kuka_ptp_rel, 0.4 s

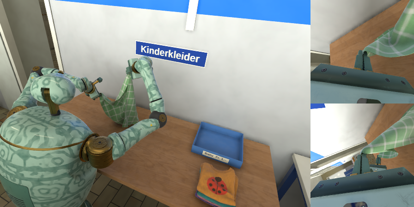R joints 104 27 -39 88 117 -97 122, 589 -70 1267, 45 75 -49, -27 -41 -87, 2. L joints 130 35 -99 123 101 -109 84, 543 140 1069, 72 13 -69, -39 -74 -55, 2. Torso joints 234. Base. Camera -302 -625 1665, 80 32 -51, 41 -91 6

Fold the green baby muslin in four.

R: PTP_REL {A1 -1.74, A2 5.89, A3 1.39, A4 6.59, A5 3.97, A6 1.13, A7 5.68}
R: GRIP(1.5)
L: PTP_REL {A1 5.66, A2 3.42, A3 2.95, A4 0.62, A5 9.36, A6 -2.72, A7 -11.67}
L: GRIP(0.0)
